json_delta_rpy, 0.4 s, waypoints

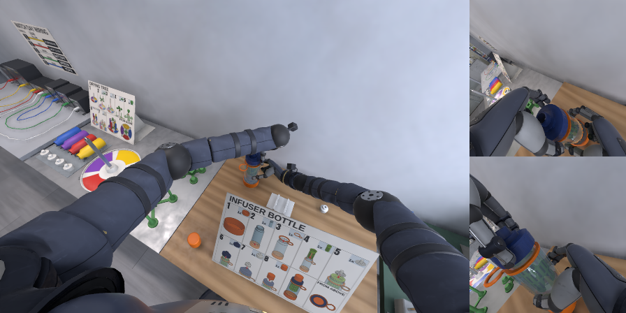R 625 23 93, -15 91 -39, 99 16 0, 62, tips 15 7 124, 24 84 125, 6 84 126, -10 43 56, -22 42 51. L 624 31 195, 1 -1 -100, -67 -74 1, 78, tips 15 0 124, 24 -93 126, 6 -93 126, -10 -40 66, -21 -39 60. Base. Camera 127 15 751, 65 13 -75, 20 -98 0

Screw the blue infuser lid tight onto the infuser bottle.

{"right": {"position": {"x": 0.0, "y": -0.1, "z": -0.5}, "rotation": {"roll": -0.1, "pitch": 0.0, "yaw": 0.0}, "grip": 0.49, "thumb": {"thumb_x": 3.1, "thumb_y": 43.9, "thumb_z": -9.9}, "index": {"index_x": -2.6, "index_y": -23.1, "index_z": -3.2}, "middle": {"middle_x": -0.7, "middle_y": -20.2, "middle_z": -4.3}, "ring": {"ring_x": -0.2, "ring_y": 0.3, "ring_z": -0.3}, "little": {"little_x": 0.6, "little_y": -0.9, "little_z": -0.3}}, "left": {"position": {"x": -2.4, "y": 0.0, "z": -1.2}, "rotation": {"roll": 0.7, "pitch": 0.4, "yaw": 32.6}, "thumb": {"thumb_x": 0.1, "thumb_y": -0.2, "thumb_z": 0.0}, "index": {"index_x": 0.0, "index_y": 0.3, "index_z": 0.0}, "middle": {"middle_x": 0.0, "middle_y": -0.2, "middle_z": 0.0}, "ring": {"ring_x": 0.0, "ring_y": 0.0, "ring_z": 0.2}, "little": {"little_x": 0.3, "little_y": 0.0, "little_z": 0.0}}}
